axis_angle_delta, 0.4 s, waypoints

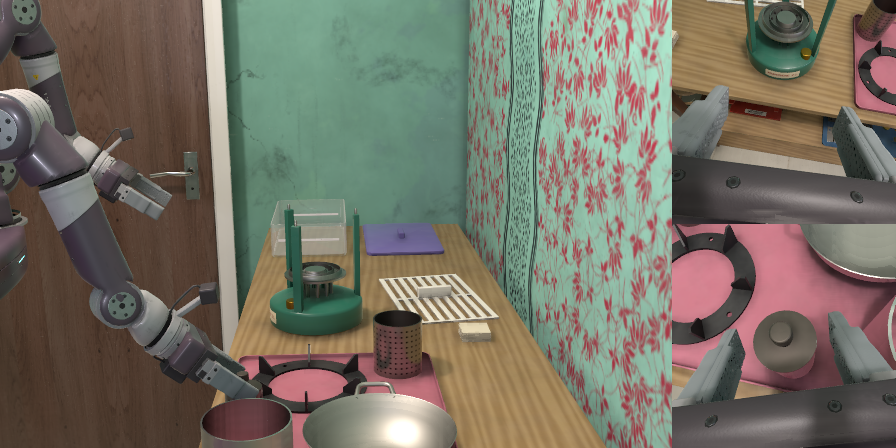R 532 -167 100, 72 20 -67, 27 -96 0, 76. L 349 337 270, 82 2 -58, -2 -100 -5, 94. Base. Camera 616 -1255 602, 6 97 -24, 100 -6 -2

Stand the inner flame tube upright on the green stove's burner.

right position: 0.4 0.1 -1.6; rotation: -0.50 -0.69 -0.52 0.1
left position: 0.0 0.0 0.0; rotation: 0.24 -0.97 -0.09 0.1
